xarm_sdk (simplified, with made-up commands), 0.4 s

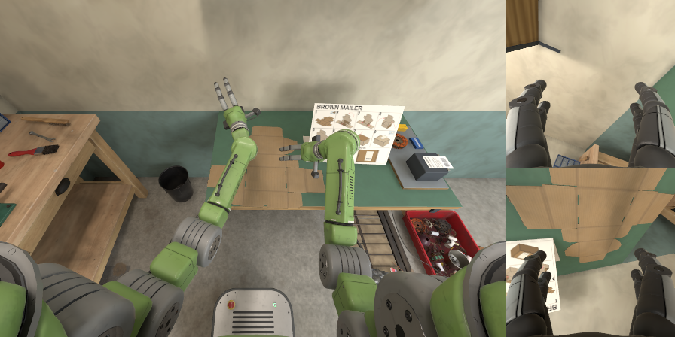R 612 -185 247, 53 23 -82, -9 97 22, 126, tips 18 -74 147, 18 74 147, -18 74 147, -18 -74 147. L 780 87 390, 97 25 9, 17 -32 -93, 126, tips 18 74 147, 18 -74 147, -18 -74 147, -18 74 147. Base. Head 0 54. Camera 107 -1 866, 58 0 -81, 0 -100 0
right.set_servo_cartesian([611.5, -184.9, 247.1, 164.8, 32.0, 176.9])
right.set_gripper_position(850)
right.move_thumb(18.4, -73.9, 146.7)
right.move_index(18.4, 73.7, 146.7)
right.move_middle(-18.4, 73.7, 146.7)
right.move_ring(-18.4, -73.7, 146.7)
left.set_servo_cartesian([779.5, 87.3, 390.2, -84.7, -20.8, -77.6])
left.set_gripper_position(850)
left.move_thumb(18.4, 74.0, 146.6)
left.move_index(18.4, -74.1, 146.5)
left.move_middle(-18.4, -74.1, 146.5)
left.move_ring(-18.4, 74.0, 146.6)
base.move(0.0, 0.0, 0.0)
head.move(-0.1, 54.3)

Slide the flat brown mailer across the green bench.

right.set_servo_cartesian([611.5, -184.9, 247.0, 164.8, 32.0, 176.9])
right.move_thumb(18.4, -73.8, 146.7)
right.move_index(18.4, 73.6, 146.7)
right.move_middle(-18.4, 73.6, 146.7)
right.move_ring(-18.4, -73.6, 146.7)
left.set_servo_cartesian([809.4, 3.5, 409.1, -81.6, 10.6, -101.3])
left.move_ring(-18.4, 74.1, 146.5)
base.move(0.0, 0.1, 0.0)
